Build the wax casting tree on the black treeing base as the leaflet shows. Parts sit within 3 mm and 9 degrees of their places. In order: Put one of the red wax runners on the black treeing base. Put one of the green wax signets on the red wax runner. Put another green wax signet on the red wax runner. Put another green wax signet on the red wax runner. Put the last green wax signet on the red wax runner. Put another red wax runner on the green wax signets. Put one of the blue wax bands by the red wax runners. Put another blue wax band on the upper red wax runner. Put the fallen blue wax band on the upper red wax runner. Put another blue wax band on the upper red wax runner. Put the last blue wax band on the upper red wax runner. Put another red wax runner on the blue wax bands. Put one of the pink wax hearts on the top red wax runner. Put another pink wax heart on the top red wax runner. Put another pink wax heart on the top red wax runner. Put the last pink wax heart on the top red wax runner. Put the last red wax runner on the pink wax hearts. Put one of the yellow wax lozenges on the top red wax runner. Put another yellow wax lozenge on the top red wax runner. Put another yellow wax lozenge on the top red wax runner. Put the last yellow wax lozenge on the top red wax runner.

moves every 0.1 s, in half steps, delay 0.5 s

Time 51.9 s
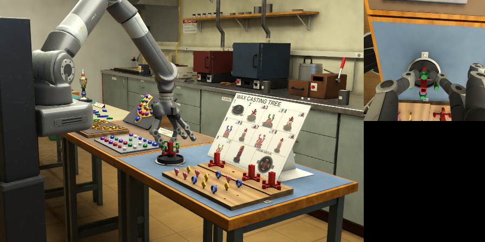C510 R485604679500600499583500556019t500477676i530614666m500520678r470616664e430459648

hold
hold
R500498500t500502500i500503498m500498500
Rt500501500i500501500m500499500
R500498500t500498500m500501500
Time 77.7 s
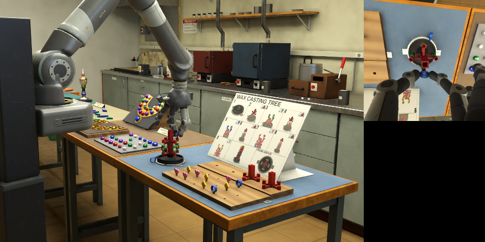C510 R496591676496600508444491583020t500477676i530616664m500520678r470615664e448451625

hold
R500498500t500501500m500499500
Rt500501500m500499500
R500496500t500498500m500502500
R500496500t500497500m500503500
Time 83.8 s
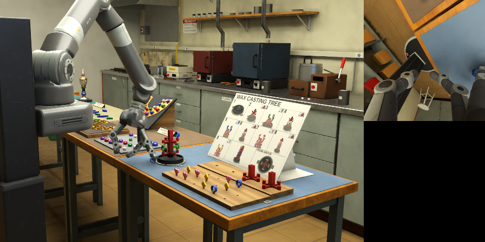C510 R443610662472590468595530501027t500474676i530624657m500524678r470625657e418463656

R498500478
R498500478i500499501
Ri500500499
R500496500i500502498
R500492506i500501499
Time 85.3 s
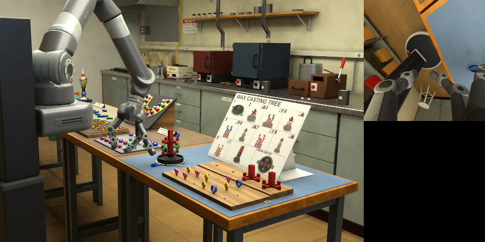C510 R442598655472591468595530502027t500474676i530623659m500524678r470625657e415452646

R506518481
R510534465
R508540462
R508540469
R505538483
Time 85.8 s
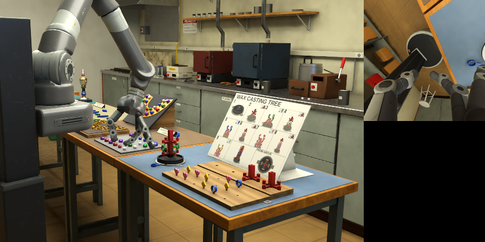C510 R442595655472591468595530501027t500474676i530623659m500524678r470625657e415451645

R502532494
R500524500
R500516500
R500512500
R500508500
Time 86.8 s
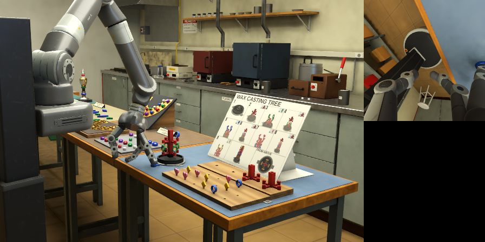C510 R444610647472591468595530501027t500474676i530624658m500524678r470625657e421459652

R503500467499476502500i500502497
R504500469499476502500
R504502469500478500500
R504502467500478500500i500503496
R504500469497480501500
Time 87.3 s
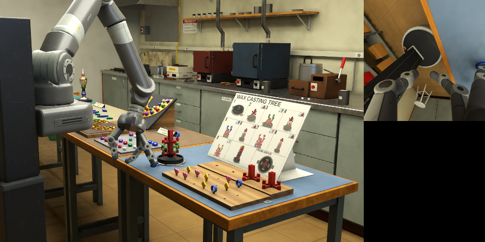C510 R444610643475591465595530510027t500474676i530624658m500524678r470625657e420458651

R503500482497488501500i500504495
R502500494i500504495
R500496500i500504494
R500488500i500504494
R500474500i500504496
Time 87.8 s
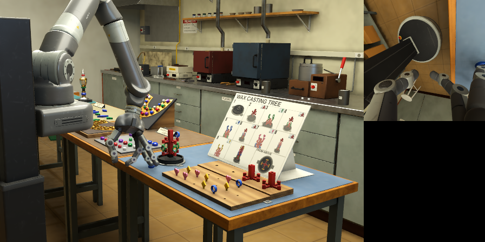C510 R446610634484591461590529531027t500474676i530623659m500524678r470625657e419457650

R500458500i500502498
R500440500
R500434500
R499456497
Ri500503497
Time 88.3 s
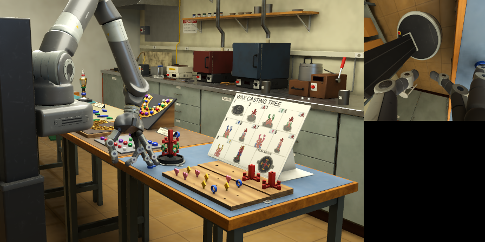C510 R446608632485590460589530534027t500474676i530623659m500524678r470625657e418454648

hold
Ri500503497
R500500500i500505496m500501500
Rt500490504m500510503
Rt500469507m500531506
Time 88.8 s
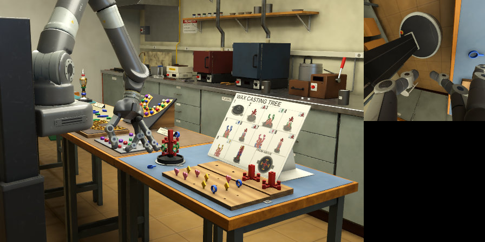C510 R446595632485591461589530534027t500474676i530621660m500524678r470625657e413446639

Rt500447503m500550503
Rt500443497m500551498
Rt500461495m500539494
Rt500479495
Rt500489496
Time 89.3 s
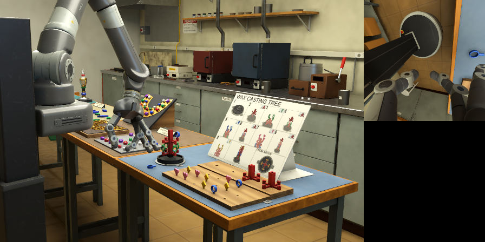C510 R446595632485590460589530534036t500470678i530622659m500529680r470625657e413446639

Rt500493497
R500498500502498501500t500501498m500497499
R502486501505490504500t500511499m500489500
R502476501509480506500m500489499
R506470502510474506500t500510499m500489500
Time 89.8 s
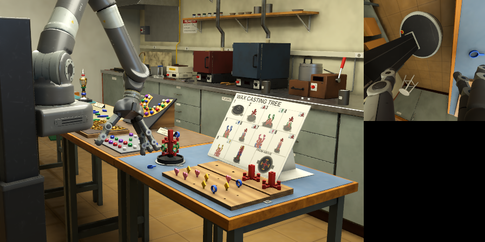C510 R446595632485590460589530534152t500412678i530623658m500589679r470625657e413446639

R509468506512470509500t500508499m500489499
R517476511512468509500t500507500m500488500
R522488515512468509500t500506500m500488500
R523500518512468509500t500507500m500487500
R524508516512468507500t500507499m500488500
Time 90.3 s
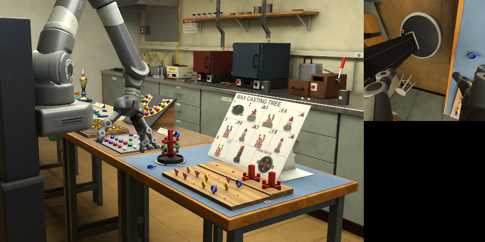C510 R446592633486592463584531544137t500419676i530623658m500579678r470625657e413442633

R524514516513468505500t500508499m500488500
R522516515513468505500t500508500m500488500
R518516514513466505500t500509500m500488495
R518516514513466505500t500510500m500488490
R519518512513468505500t500510500m500487483
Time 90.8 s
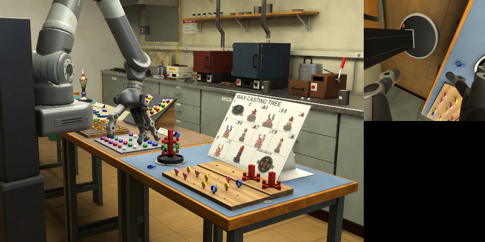C510 R451588636489595470563531571109t500428676i530623658m500561678r470625657e416439627

R519518512511468504500t500510500m500488487
R517518511512466503500t500509500m500489492
R516520513512466503500t500511494m500497498
R517520511512466503500t500512489m500495499
R517520511511466500500t500512485
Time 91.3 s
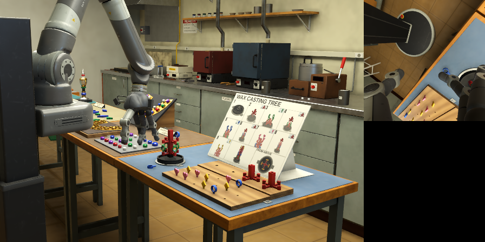C510 R458593641492597479533523592074t500442676i530623658m500539668r470625657e423440627

R517520511511466500500t500513487
R516520513511466500500t500510491m500498500
R518522514511466500500t500508496
R519524512511466500500t500501502i500501499m500499500
R519526512510466497500t500494504i500499500m500498499r500498502
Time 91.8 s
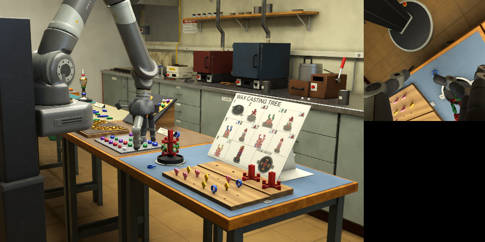C510 R462598644495599486503514599049t500457669i530623658m500529660r470625657e429442626

R519526512510466497500t500502500i500502498m500499500r500500499
R515524512510470497500m500501500
R510522508507478499500i500503497m500501501
R506514502504488500500i500505496m500501500r500505496
Rr500505496
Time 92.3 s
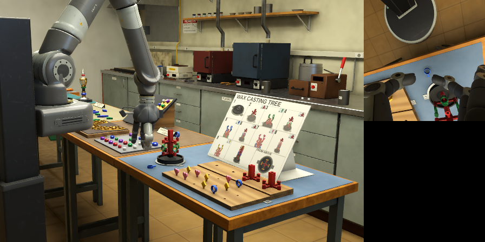C510 R467604648498600494471505595035t500468659i530623659m500527660r470625657e438446625

hold
hold
R500512500i500502498
R502524501
R502528501
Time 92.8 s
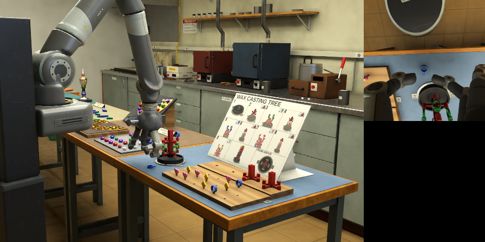C510 R470610650500600500451500587033t500471658i530622659m500527660r470623659e445449624

R500528500
R500528500
R500528500i500503497
R500524500
R500518500
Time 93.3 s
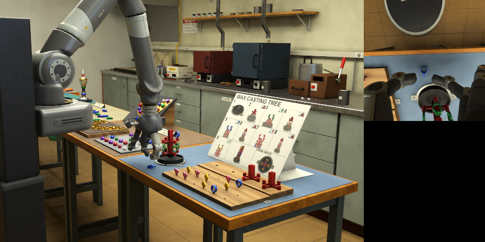C510 R470614650500600500452500587033t500471658i530623659m500527660r470625657e447452627

R500512500
R500510500
hold
hold
Rt500504500i500502498m500496500
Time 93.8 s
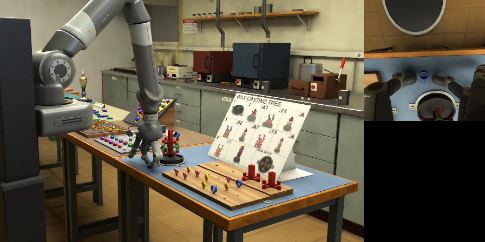C510 R470621650500600500451500587033t500471658i530622659m500527660r470625657e451457630

Rt500511500m500489500
Rt500502500i500501499m500498500r500498502
Rt500501499i500499501m500498499r500495504
Rt500500499i500498502m500499499r500494505
Ri500497502r500495505
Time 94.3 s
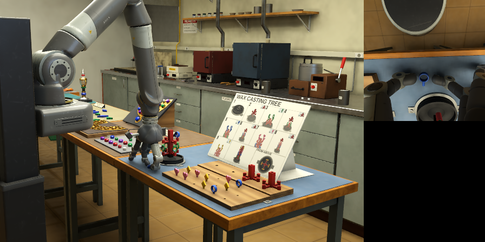C510 R470622650500600500452500587030t500472658i530622659m500525660r470625657e451458631

Rt500502500i500497503r500493505
Rr500494504
Ri500495504m500499500r500498502
R501502498498500499500
Rt500501500i500497502m500498500
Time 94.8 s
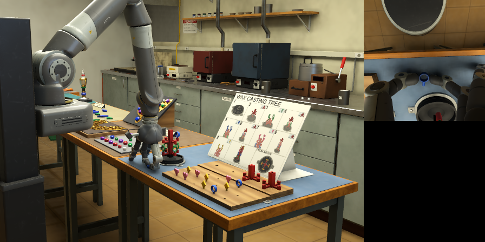C510 R470622650500600500452500587021t500476657i530620661m500520659r470620661e452458631

Rt500502500
Ri500497502
Ri500495503
Ri500495504m500498499
Ri500494504
Rt500502499
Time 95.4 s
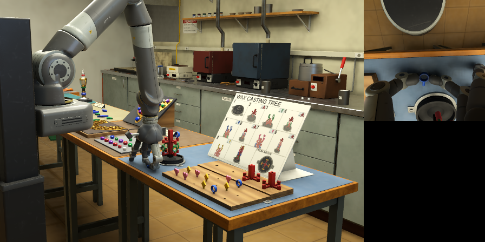C510 R470622650500600501451499587019t500477658i530617663m500520659r470617664e452458630

Ri500496503
Ri500495504
hold
Ri500496503
Ri500498501
hold
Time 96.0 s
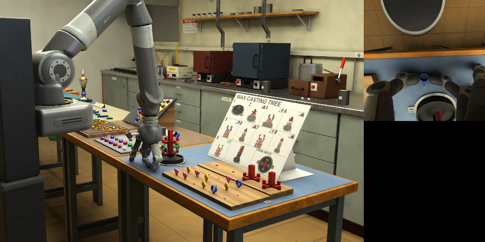C510 R470622650499600501451499587018t500478657i530616664m500520659r470617664e452458630

R501502498
R501498498i500495504
R501492498
R500486500
R500482500t500501500i500499501m500498500
R500480500i500501499r500501499
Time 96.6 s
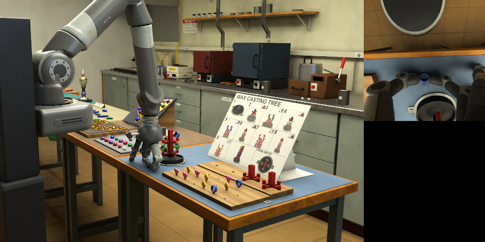C510 R470622650499600501451499587018t500478657i530616664m500520659r470617664e452458630

R500476500i500502498
R500472500t500502500i500502498e476478495
R500470500i500499500m500498499e475478492
R500480500i500497502e486486492
Rt500502499e495496496
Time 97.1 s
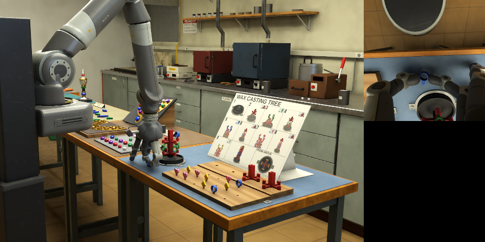C510 R470619650500600500451500587017t500479657i530612667m500518659r470616665e449455629

R500500500
hold
R500498500498498499500
R500490500497494497500
R499480502494488493500
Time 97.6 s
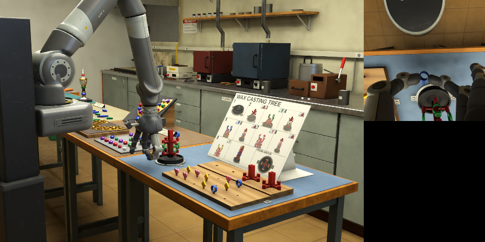C510 R470612650500600500451500587016t500479658i530611667m500518659r470613666e445450627

R498476506489482489500
R501474509484476485500
R504476512483472484500
R505478515480472486500
R505480515480472486500
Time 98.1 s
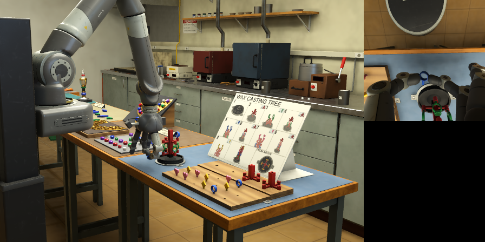C510 R470611650502600499449502586016t500479658i530610668m500518659r470613666e441449628

R505482515480472486500
R505484515479472487500
R505484515477474489500
R505484515477474489500
R504486517477474489500
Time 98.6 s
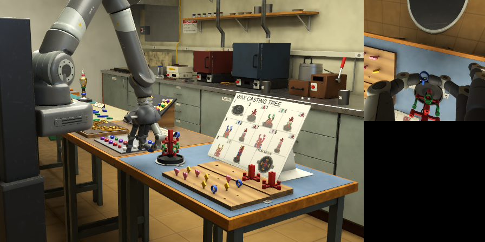C510 R471604653516598486431521569016t500479658i530610668m500518659r470613666e424448638

R505486515474474490500
R504486517473476492500
R507488516473476492500
R505490515473476492500
R505490515473478493500
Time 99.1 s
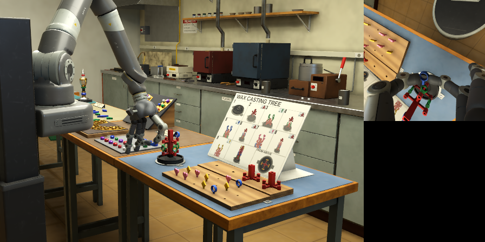C510 R473599656532591473419541543016t500479658i530610668m500518659r470613666e412451646

R505488515472478495500
R507490516472480495500
R507490516470480494500
R504490517469480496500
R505490515469482496500
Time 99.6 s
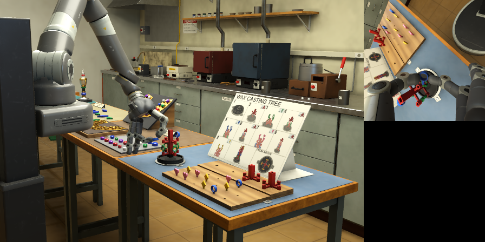C510 R475595661547578459417555508016t500479658i530610668m500518659r470613666e404458653

R507490516469482496500
R507490516469484496500
R507492516467484497500
R507492516467484497500
R509492516467486497500
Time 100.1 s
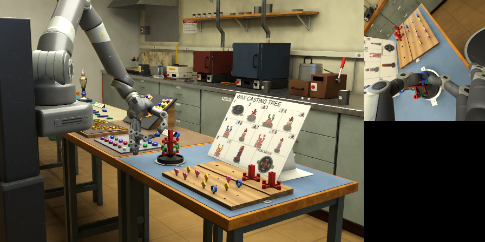C510 R477592665558563449420555476016t500479658i530610668m500518659r470613666e399466660

R509490516466488499500
R508492518466490499500
R508492518466490499500
R508494518466490499500
R510496519466492499500
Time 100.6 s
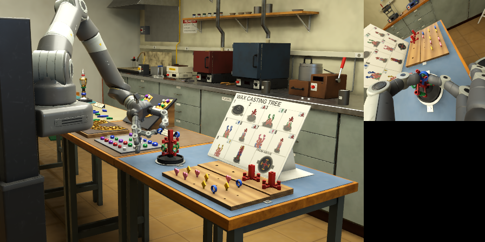C510 R479589669567547442426546451016t500479658i530610668m500518659r470613666e394477667

R512498520463494500500m500498500
R512502520463494500500
R510510519463494500500
R507518516465496501500
R505524509472498500500
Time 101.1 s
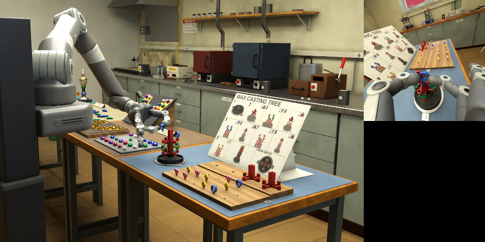C510 R481586674573525437432524431016t500479658i530610668m500518659r470613666e392490673

R505524504481498499500
R502514501489498500500
hold
hold
hold
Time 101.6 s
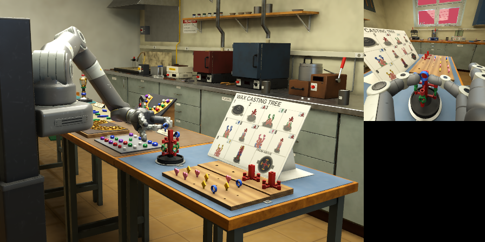C510 R484589679575506434434500425016t500479658i530610668m500518660r470613666e390509678

R500504500502500501500
R501506498501500503500
R501504498
hold
hold
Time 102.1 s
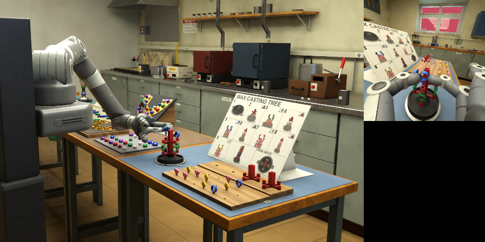C510 R484591679576502435435495424016t500479658i530610668m500518660r470613666e390513678

hold
R499500502
hold
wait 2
R501502498501502503500
R501504498501504503500
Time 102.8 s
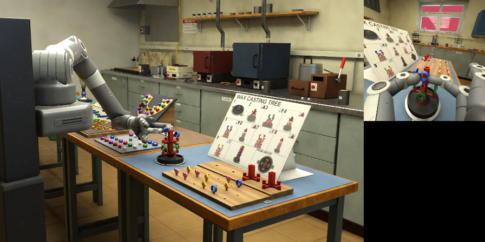C510 R484592679576503435435495424016t500479658i530610668m500518660r470613666e391512678

R500504500
hold
hold
hold
R503504499
R500508500
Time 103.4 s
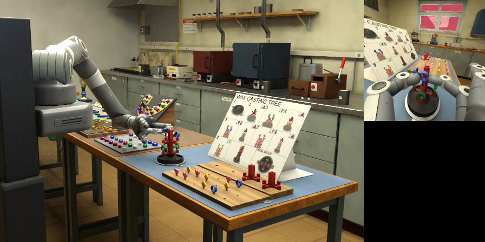C510 R484593679574504433434494425016t500479658i530610668m500518660r470613666e391513678

R500506500
R500502500
hold
hold
hold
R500506500
